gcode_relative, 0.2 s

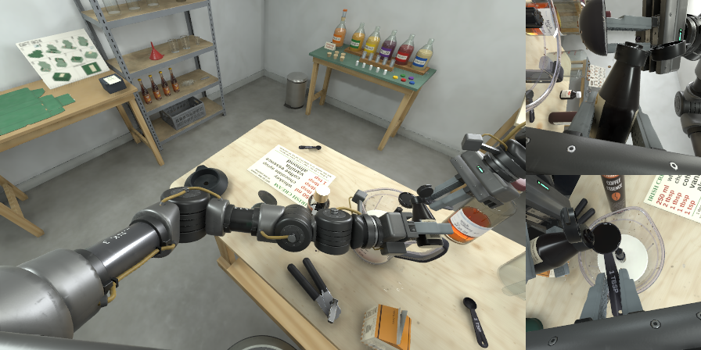R 457 -356 265, -3 47 -88, 100 2 -2, 17. L 375 -323 270, 7 -100 0, -25 -2 97, 40. Base. Head 5 49. Camera 128 6 691, 66 6 -75, 9 -100 0

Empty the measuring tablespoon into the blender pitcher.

T1 G91 G1 X0.0 Y0.0 Z0.0 A0.0 B0.0 C0.0 S13.0
T2 G91 G1 X-1.3 Y-0.3 Z0.2 A0.2 B-2.0 C0.0 S32.7
